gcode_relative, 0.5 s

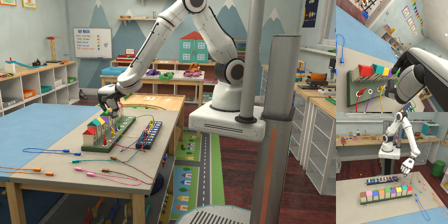R 574 252 943, 28 -30 -91, 89 -28 37, 9, tips 24 45 155, 25 88 157, 9 62 105, -14 57 94, -30 55 84. Base. Camera -274 1303 1338, 43 -86 -28, -89 -45 2

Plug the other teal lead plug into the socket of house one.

G91 G1 X7.7 Y121.9 Z-49.7 A19.7 B-2.1 C-9.3 S8.7
